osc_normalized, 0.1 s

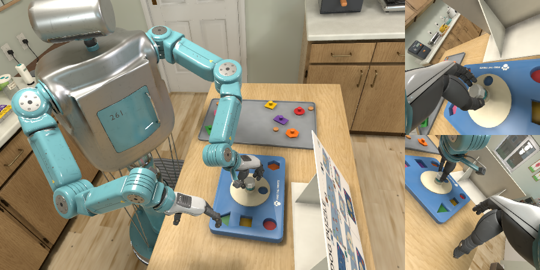R 542 -74 162, 0 0 -100, 70 71 0, 96, tips 15 -12 123, 21 106 124, 4 106 125. L 520 175 86, 0 -1 -100, -11 -99 1, 44, tips 15 -17 124, 24 -76 126, 6 -76 125. Base. Camera 931 -263 883, -60 41 -68, 66 74 -14

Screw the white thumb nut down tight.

[0.000, 0.000, 0.000, 0.000, 0.000, 0.000, -1.00, 0.000, 0.000, 0.000, 0.000, 0.000, 0.000, 0.000, 0.000, 0.000, -0.003, 0.001, 0.002, -0.001, 0.001, 0.017, 0.08, 0.000, 0.000, 0.000, 0.000, 0.000, 0.000, 0.000, 0.000, 0.000, 0.000, 0.000, 0.000]
